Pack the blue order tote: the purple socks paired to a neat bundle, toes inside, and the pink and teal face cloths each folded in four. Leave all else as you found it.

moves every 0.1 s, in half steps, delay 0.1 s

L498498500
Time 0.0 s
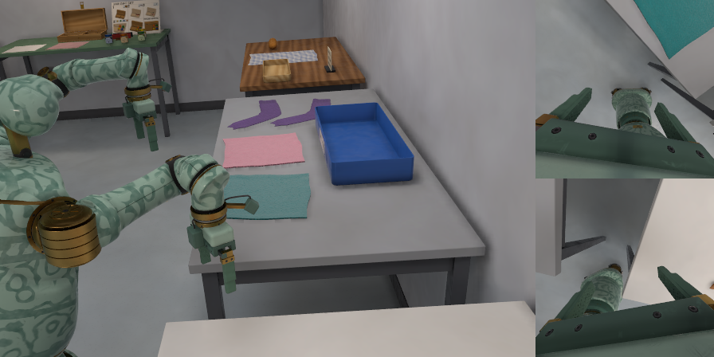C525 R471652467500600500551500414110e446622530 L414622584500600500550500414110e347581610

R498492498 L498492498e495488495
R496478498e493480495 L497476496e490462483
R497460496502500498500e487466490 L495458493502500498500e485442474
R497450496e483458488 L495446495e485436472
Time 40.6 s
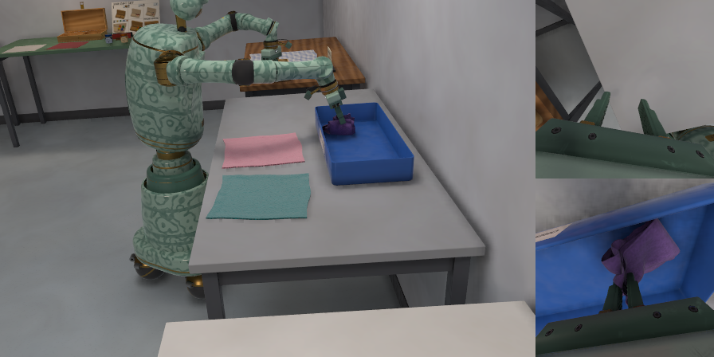C525 R563662708534594501498500600009e477601683 L499646844500600500451500413050e453589902

R498528486
R499508496
R498500500
hold
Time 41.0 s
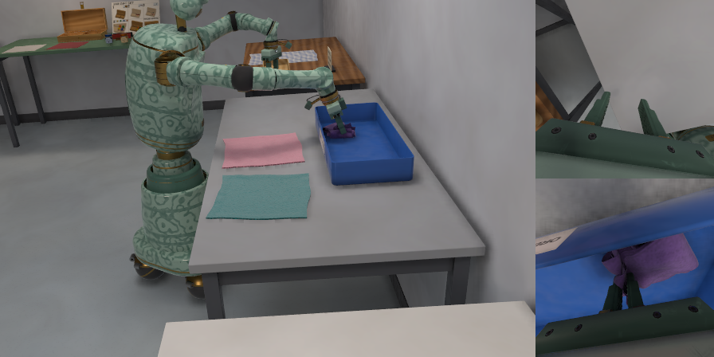C525 R563668705534594501498500600009e476605682 L499646844500600500451500413050e453589902

R496496500498500500540 L496500498500502500519
R488468501498500500540 L486504482500512500500
R480438500500500500540 L476506469498520500500
R476424499500500500527 L470508462496524500500
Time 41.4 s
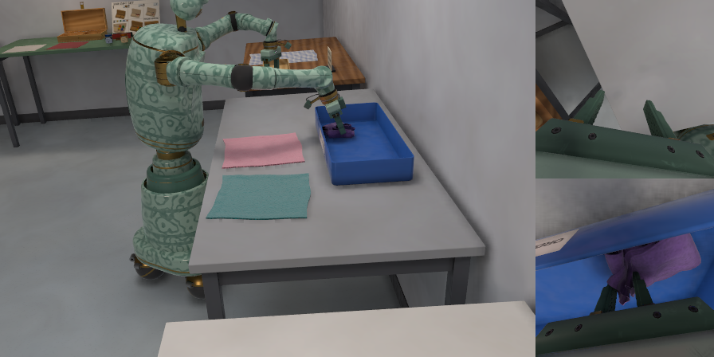C525 R562666705534594500498501600042e476603681 L497647843500600500447500415069e453589901

R474424501500498500500 L469508460496524500500
R467426506498494502500 L471508460498524500500
R454432510496486503500 L471510460498526498500
R431448520489472507500 L470510462496524498500
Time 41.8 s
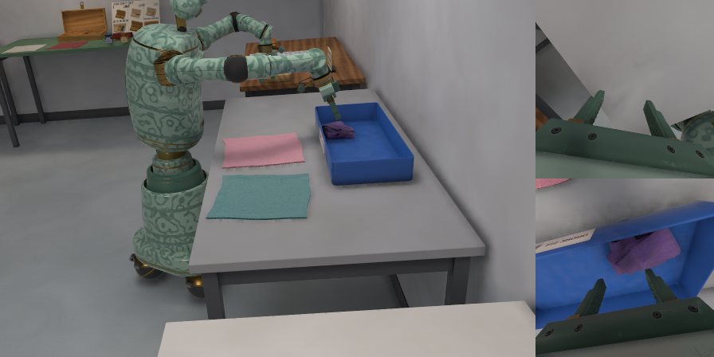C525 R556650705534594500496501600069e472594675 L491649834500600498433499426069e456590900

R407466531482456512500 L468508462496524500500
R394484539478446515500 L468508462498524500500
R390496543478440515500 L470508462498524498500
R385502546480436518500 L471510460496524498500
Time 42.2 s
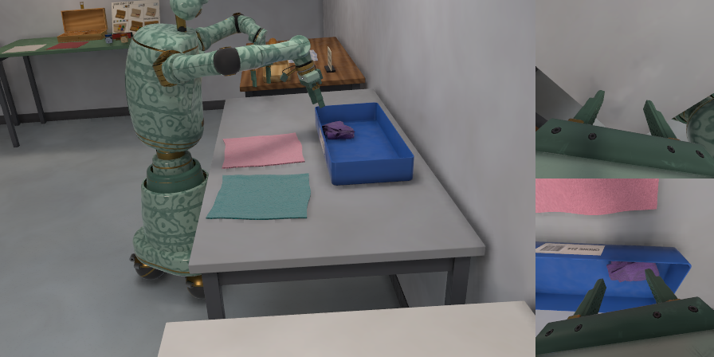C525 R538642711529596498467512594069e465586668 L485651826501600496420499440069e459591897

R385504546481438520500 L471510460496524500500
R385504546483438520500 L470508462498524498500
R386506544483436520500e492476499 L470508462498526498500
R386510542486438518500e495474507 L471510460496524498500
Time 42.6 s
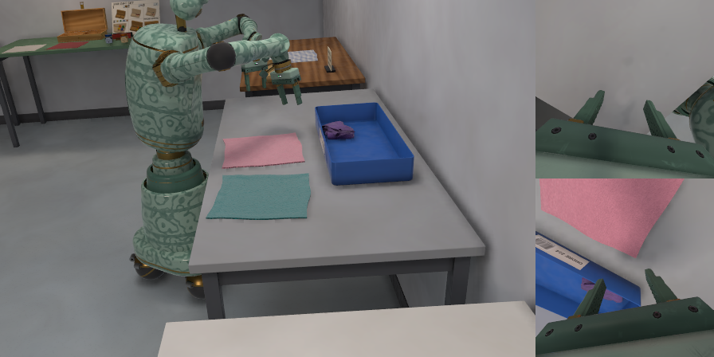C525 R514643721519598495427518566069e461581665 L478653817502600495410499456069e465592892

R390514545490442519500 L471510460496524498500
R394520543492446519500 L470510462498524498500
R400524540492452517500 L470508462498524498500
R405534535494460513500 L470508462496524498500
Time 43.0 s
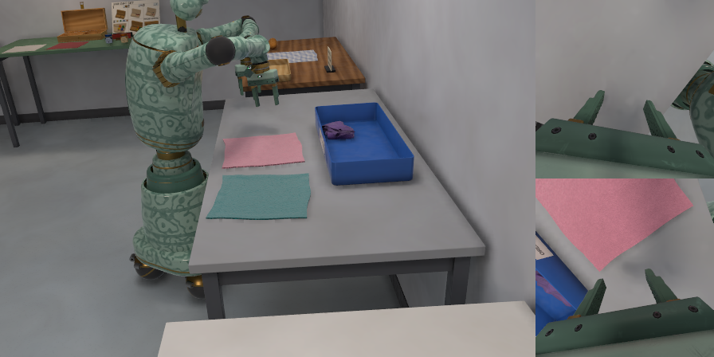C525 R490646730509599491404511527069e461578667 L472656809502600493404500473069e470594885

R413544532497468512500 L470508462496524498500
R420554530497476510500 L471510460498524498500
R428556525499482508500 L472508462498522498500
R456534517 L483504478498514498500
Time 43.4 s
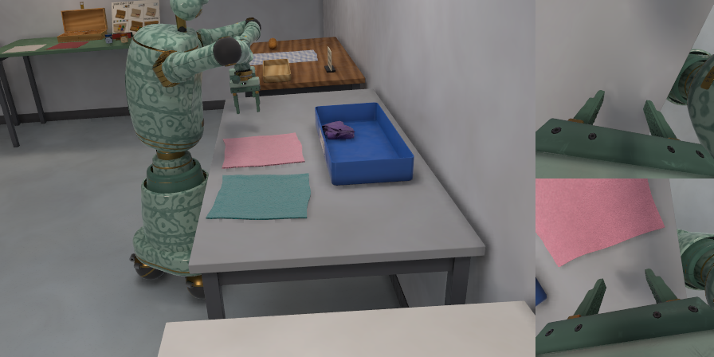C525 R471655737504599489400504502069e467580673 L466658800502600491400502491069e476595877

R483510506
hold
hold
hold
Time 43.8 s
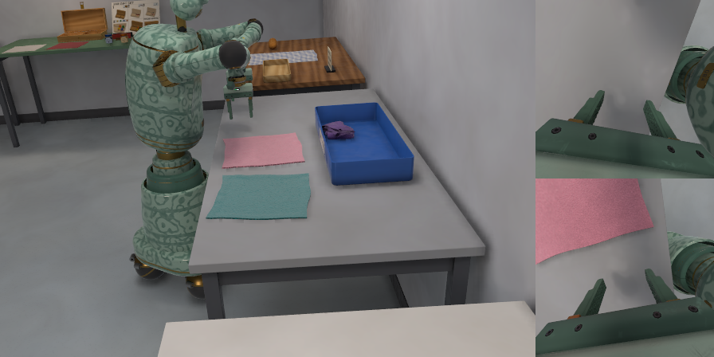C525 R466659738503599489400502498069e470583675 L464659797503599490400503497069e478596874

B499496500
R498500502 B498489501
B497481502
R499500496 B496474502
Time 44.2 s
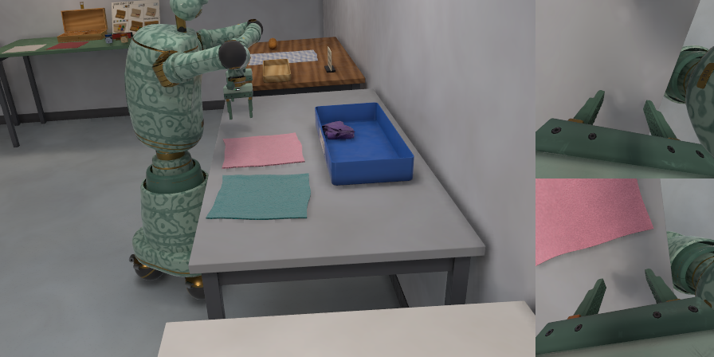C525 R465659737502599489400502498069e469583673 L463659796503599489400503497069e477596872

B494467503
B493460503
B493454503
B492450504
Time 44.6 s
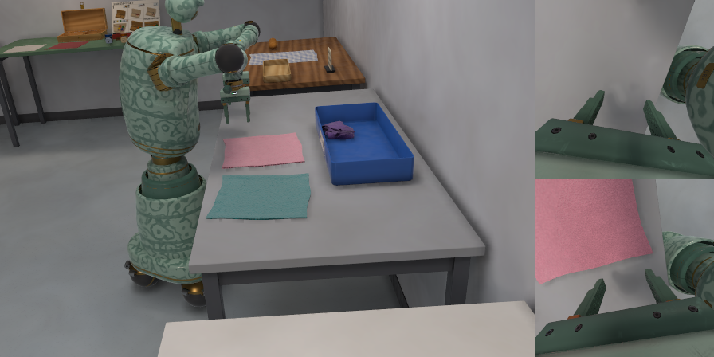C525 R463659723502599489400502498069e468583660 L460659782503599490400503496069e474596859

B491447504
B490445504
B490444504
B491443505
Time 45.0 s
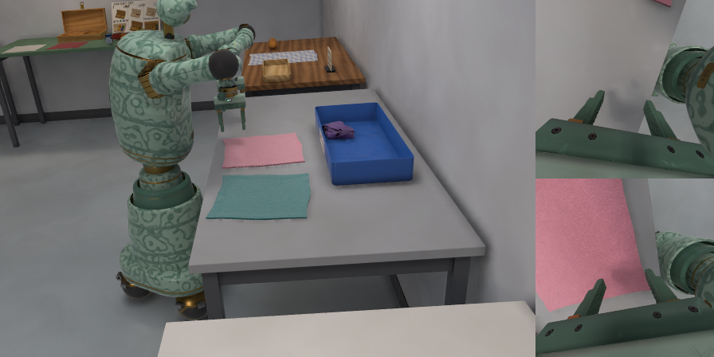C525 R460659701503599490400502496069e465583638 L456658760503599490400503495069e469596837

B491444505
B491446504
B492450503
B492454503
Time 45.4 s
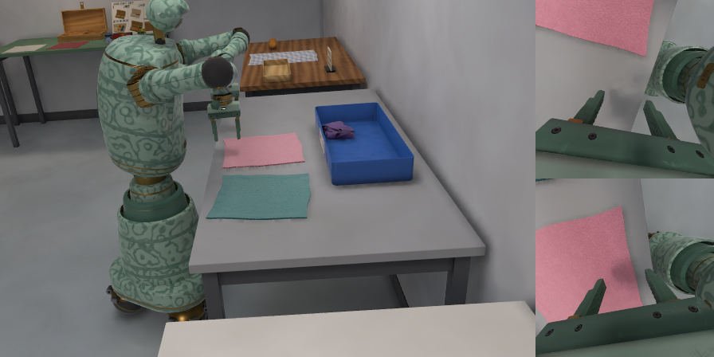C525 R456660678503599490400502495069e463583615 L452659737503599490400503494069e464596814

B493461503
B494466503
B495473502
B497480502
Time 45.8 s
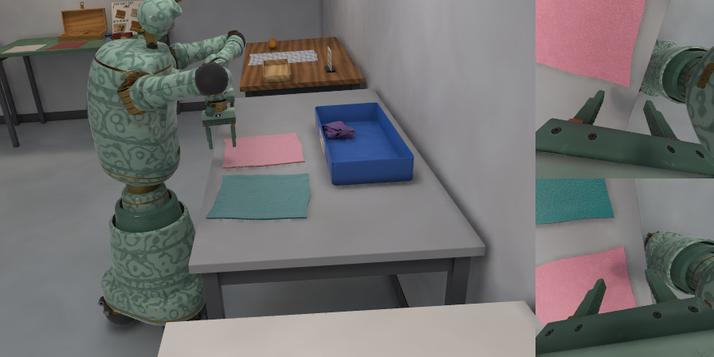C525 R454659661503599490400502494069e461583598 L450658720503599490400503493069e461596797

B498488501
hold
hold
hold
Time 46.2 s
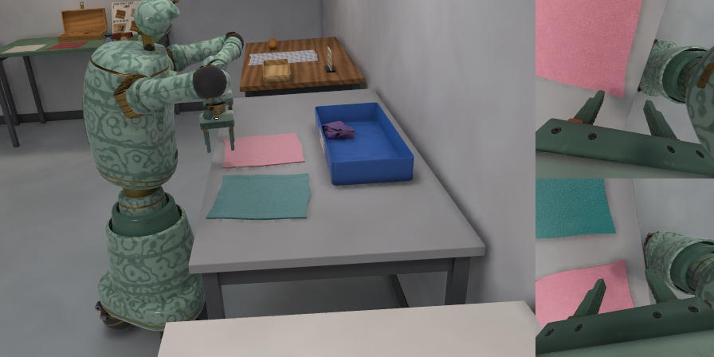C525 R453660656503599490400502494069e460583593 L449659714503599490400503493069e459596791

hold
R502526496500500500492 L504526497500500500492
R507552495 L509552495
R509560495500498500500 L511558495500500500492
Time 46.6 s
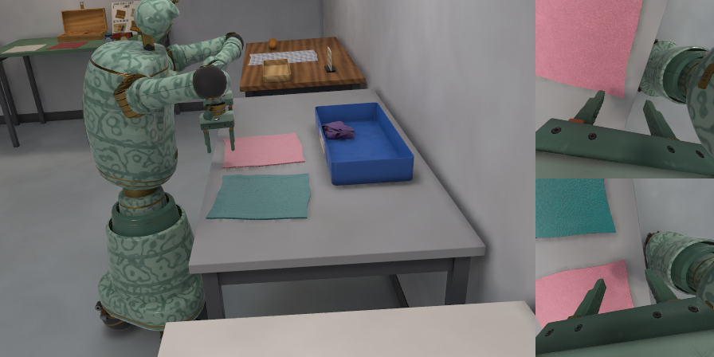C525 R454662656503599490400502494067e461585593 L449661714503599490400503493061e460598791

R506552497500498500492 L509552495
R504540499 L506542497500500500492
R506532499500500498492 L508532501
R508518501 L508516501498500500492
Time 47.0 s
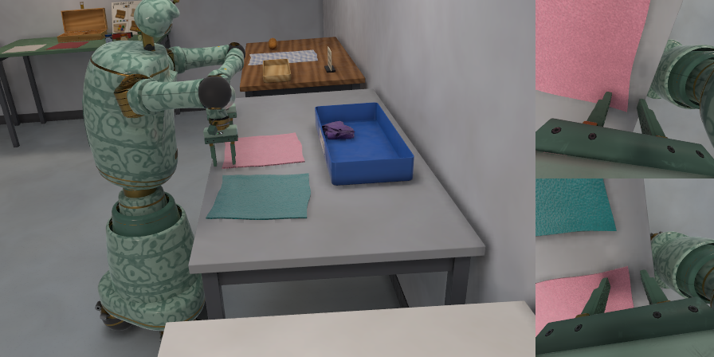C525 R455673655502599490400502493053e463592594 L451672713503599490400502493045e460607790

R506516499500500502492 L510510501500500500500
R510516499 L510510501500500502492
R510516499500500504492 L512510501
R512516499 L508510501500500502492
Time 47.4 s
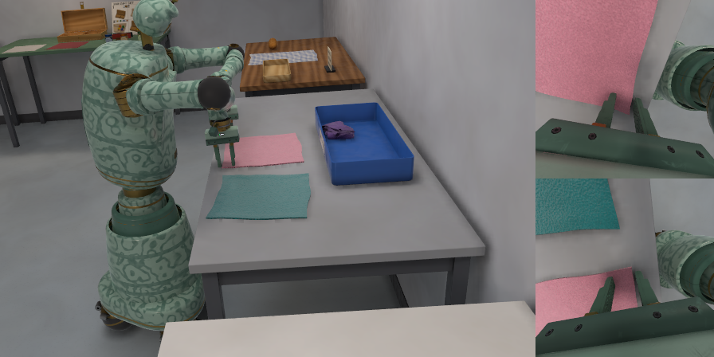C525 R457673655504599490400504493036e463592594 L453673713504599490400503493030e460608791

R510516499500500504492 L512510501
R512516499 L510510501500500504492
R508516499500500504492 L512510501
R508516499 L506510501500500502494
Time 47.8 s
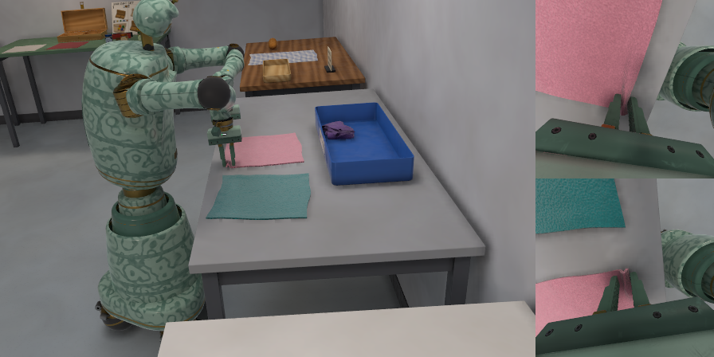C525 R459673655504599490400504493020e463592594 L455673713504599490400503493014e460608791

R502516498498500504495
L500510500500500502497
R498516498500500504497
hold
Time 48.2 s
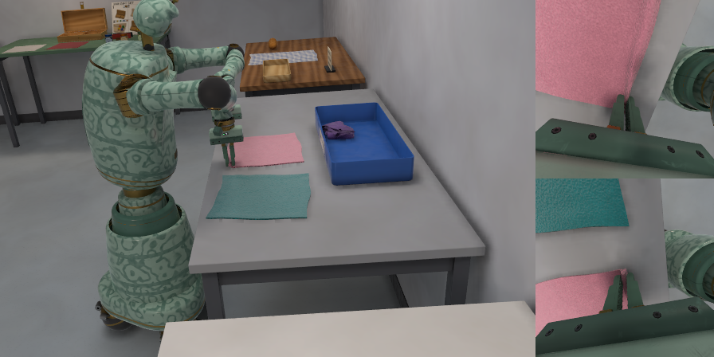C525 R460673656504599490400504493009e463592594 L456673714504599489400504493005e460608792

hold
R504488499497500506500 L506482501501500506500
R512458499499500510497 L514454502501500510500
R528434501499500510500 L532430502499500510500
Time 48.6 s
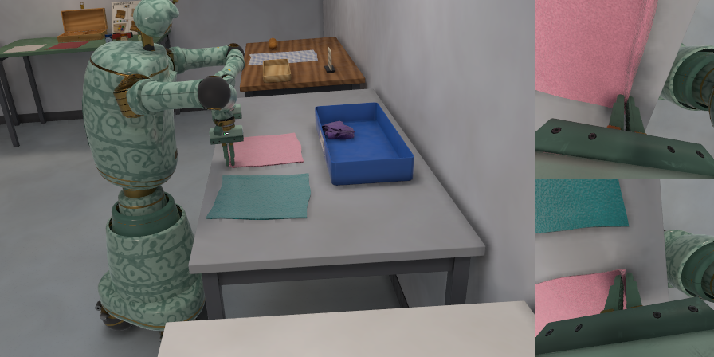C525 R461672655503599490400502493005e463591594 L456672714502599490400502493005e460607792

R542424503499500510500 L546424504499500510500
R560430503499500512497 L564432506501500512500
R574444505501500512500 L576446505501502512500
R584460504501500512500 L586462505499502510500
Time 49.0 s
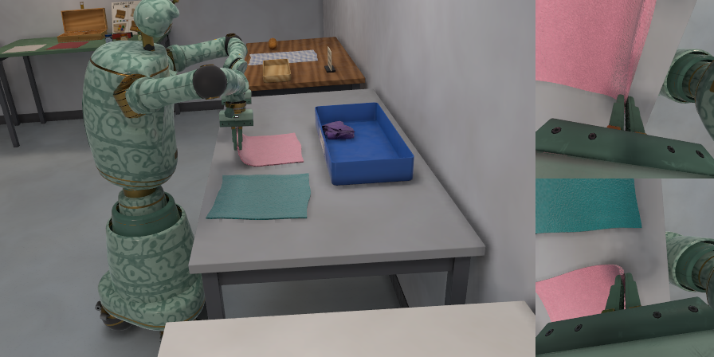C525 R470658656495599489400494494004e461583593 L466657714494599489400494493005e459597793

R590476505499500510500 L590478507499500510500
R594494506499500510500 L592494507499500510500
R592508505499500510500 L592510507499500508500
R588526505499502510500 L588528507501500508500
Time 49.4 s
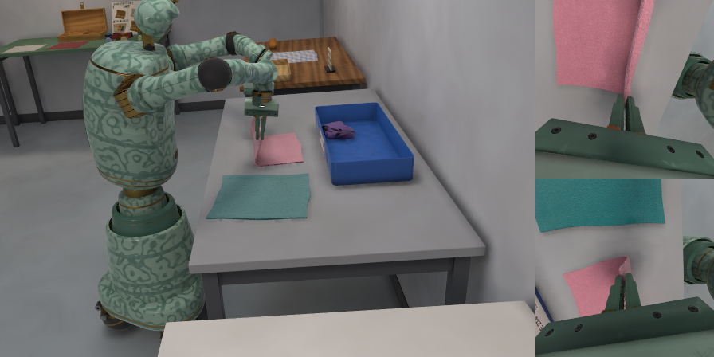C525 R489652657486598489401485494004e464581601 L486651716485598488401485494005e461596788

R580542506499502508500 L580544506501500508500
R564556504499500508500 L564556506501500508500
R548562502499500508500 L546562506501500508500
R530562502499500506500 L528562501501500506500
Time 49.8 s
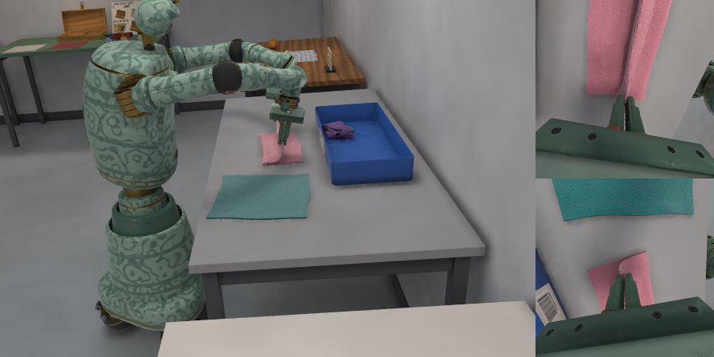C525 R507660659478597489403477495004e470587614 L503659717478597488403477495005e466602778

R516556500497500506500 L516554502499500506500
R506536499 L506534501
hold
hold
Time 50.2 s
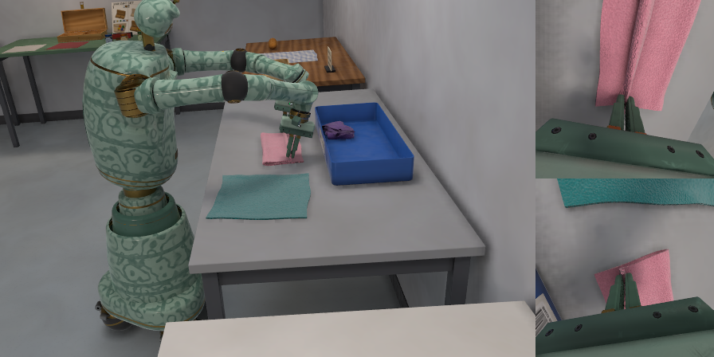C525 R512671659473596488404472495004e473596622 L508670717473595487404472495005e467609772

L498502502502500500500
hold
R498502500500498500540 L500500500500500500540
R504480500502492496540 L504484500500500498540
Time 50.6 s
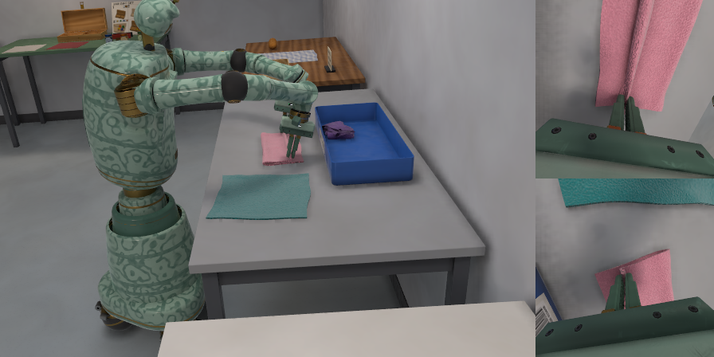C525 R512671659473596488404473495004e473596622 L507670717473596488404473495005e467609772

R510452501507482493540 L506464501502500498540
R504444513510466485540 L503450506502500496513
R495454526513450479540 L498448514503500494500
R489468537513442477519 L488454529503500494500
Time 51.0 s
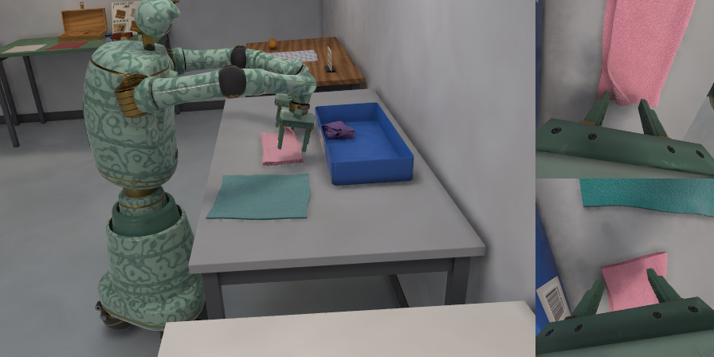C525 R513663660481598489404479480084e472590619 L508664718475596489404474495051e467606772

R487480543511442475500 L475460541503500492500
R484490544507440475500 L465466552505500491500
R482494546503440474500 L458472559505500491500
R480496546499442472500 L454478563505500491500
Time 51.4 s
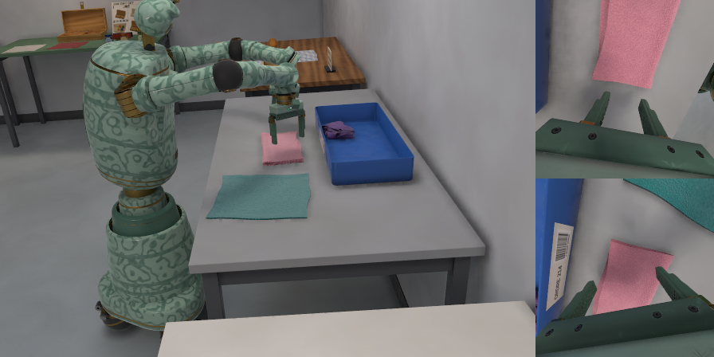C525 R511658669503600494421499439103e470585614 L504655726481598491402481494051e463599784

R480496546498442471500 L451480567505500489500
R480498544493442473500 L451482567505500491500
R480500546490442470500 L454482565505500491500
R480504546486444470500 L456486561505500491500
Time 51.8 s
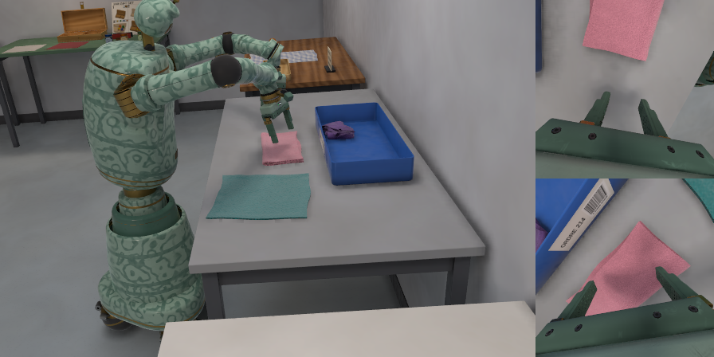C525 R506658679526596498457510410103e469581615 L494650740490599495401490493051e454596800

R482506544484446470500 L457486557505500491500
R485522536483454474500 L459486551505500493500
R489538523487464478500 L466488546505500493500
R495532511492478487500 L478492532505502495500
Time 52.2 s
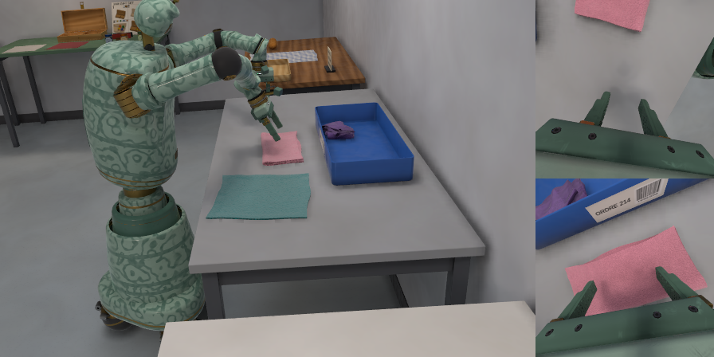C525 R503660688547588502497504400103e469578623 L485647753498600498400498493051e442595812

hold
hold
hold
hold
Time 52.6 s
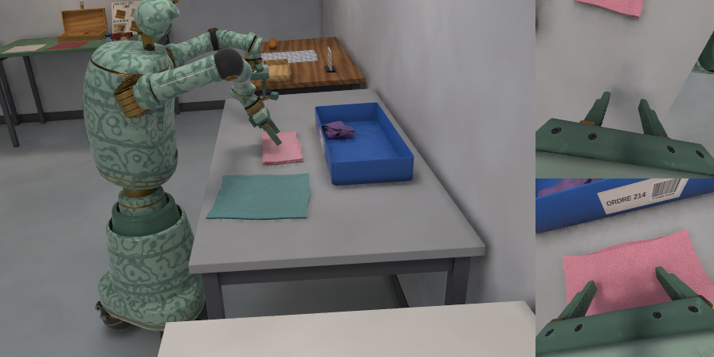C525 R502664690551586504507500400103e470580626 L483646757500600500400500494051e438594815

hold
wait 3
R500514498500500500492
R502528498
R504532499500500500492
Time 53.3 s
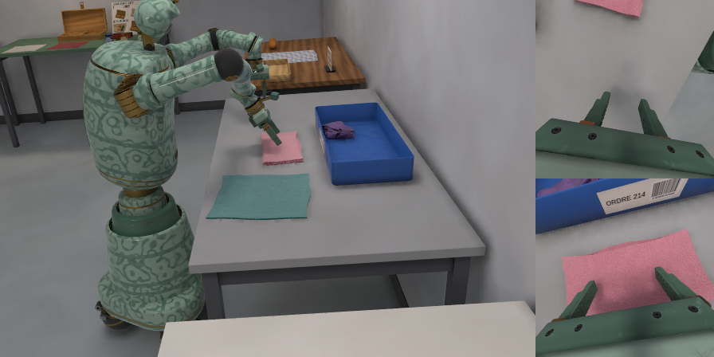C525 R502666690551586504507500400095e470580626 L483646757500600500400500494051e438594815

R502530498
R500522500500500500492
R500518500
R500512500500500500492
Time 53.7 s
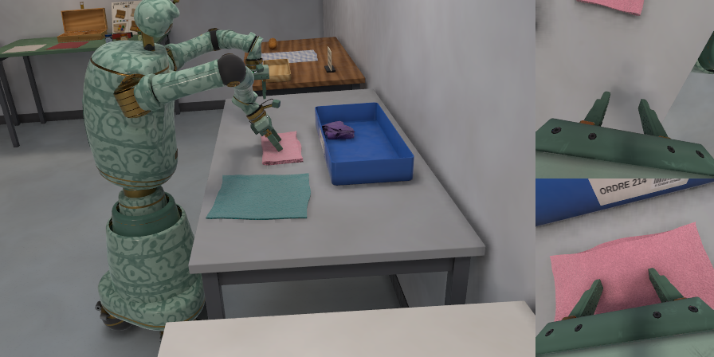C525 R503672689551586504507500400079e472585627 L483646757500600500400500494051e438594815

hold
R498512498500500500492
hold
R498510498500500502492
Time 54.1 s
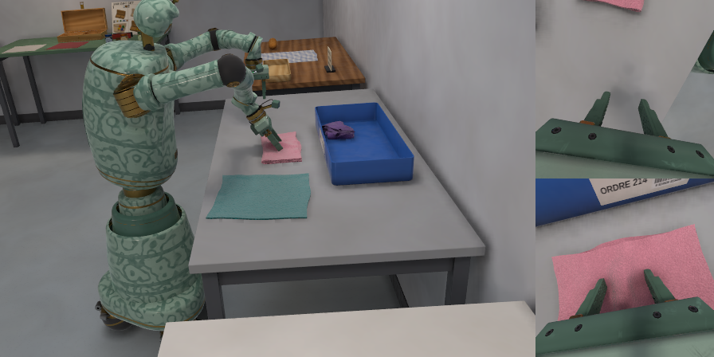C525 R503672690552585504507500400065e472585627 L482646757500600500400500494051e438594815

hold
R500512498500500502492
hold
R500510498500500502492
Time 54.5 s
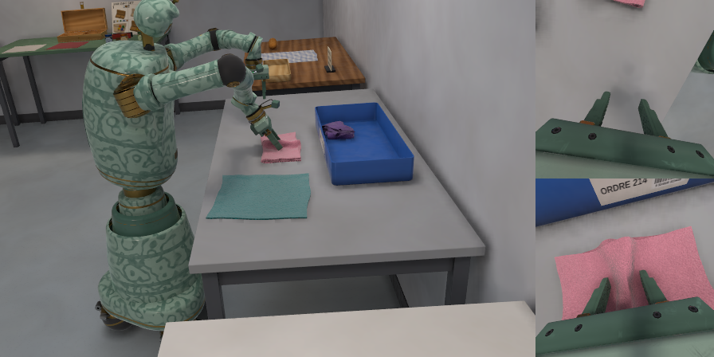C525 R503672690552585504507500400051e472585627 L482646757500600500400500494051e438594815

hold
R498512498500500502492
hold
R498512498500500504492
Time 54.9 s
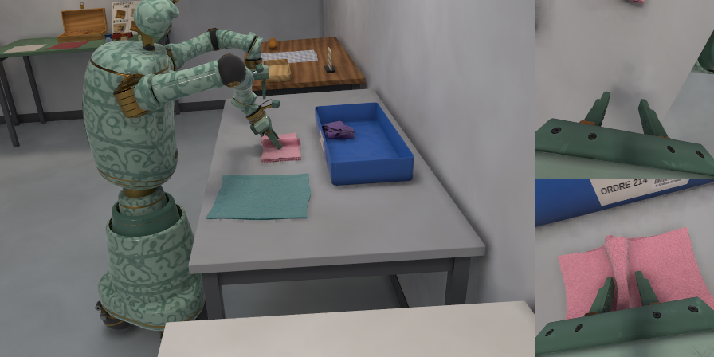C525 R503672690552585504507500400037e472585627 L482646757500600500400500494051e438594815

hold
R500512498500500502492
hold
R498510498498500502492
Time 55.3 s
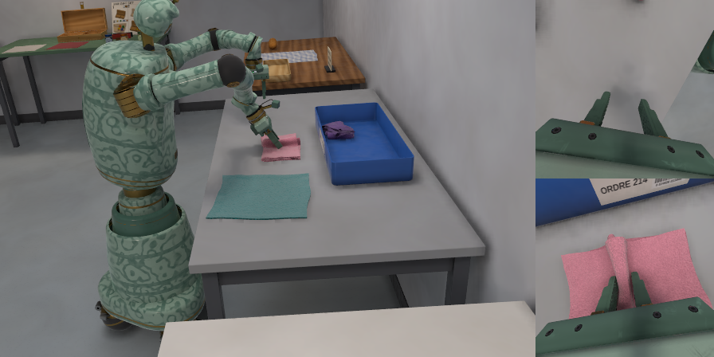C525 R503672690552585504507501400024e472585627 L482646757500600500400500494051e438594815

hold
R500512498500500502492
hold
R498512498500500502493
